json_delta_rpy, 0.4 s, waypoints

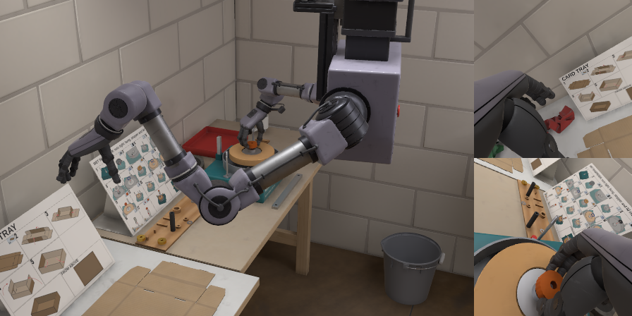R 438 -606 174, 0 0 -100, 75 66 0, 34, tips 15 22 124, 23 71 125, 5 71 125, -11 40 63, -27 38 57. L 592 425 527, 0 0 -100, -100 0 0, 96, tips 15 12 123, 26 -105 124, 5 -106 125, -16 -106 122, -40 -102 103. Base. Camera -55 1637 1202, 22 -88 -43, -97 -23 -1

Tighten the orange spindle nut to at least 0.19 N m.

{"right": {"position": {"x": 2.0, "y": -0.2, "z": 0.0}, "rotation": {"roll": -0.4, "pitch": 0.0, "yaw": -23.4}, "grip": 0.20, "thumb": {"thumb_x": 1.9, "thumb_y": 22.5, "thumb_z": -5.4}, "index": {"index_x": -1.0, "index_y": -9.7, "index_z": -2.0}, "middle": {"middle_x": 0.0, "middle_y": -10.1, "middle_z": -2.9}, "ring": {"ring_x": 0.0, "ring_y": 0.5, "ring_z": -4.5}, "little": {"little_x": 0.0, "little_y": 0.0, "little_z": -2.8}}, "left": {"position": {"x": 0.3, "y": 0.1, "z": 0.3}}, "base": {"forward": 0.0, "left": -0.1, "turn_left": 0.0}}
